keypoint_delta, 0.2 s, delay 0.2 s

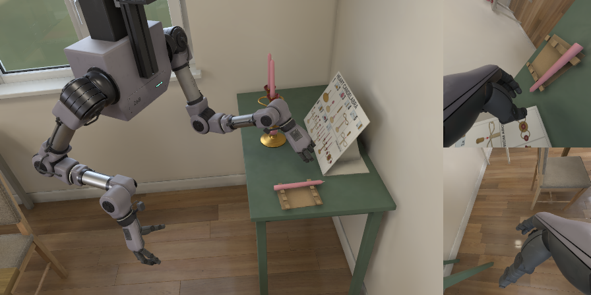R -314 963 710, 58 75 31, -18 48 -86, 96, tips 15 -12 123, 26 105 124, 5 106 125, -16 106 122, -40 102 103. L 246 904 1048, 48 85 21, -27 -9 96, 32, tips 15 -24 124, 23 -70 126, 5 -70 126, -11 -40 65, -27 -38 59. Base. Camera 1033, -6 62 78, 99 10 0

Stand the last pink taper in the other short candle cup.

R500500500t500500500i500500500r500500500 L486537469463527470448520457t500500500i500500500r500500500l500500500 B500500500
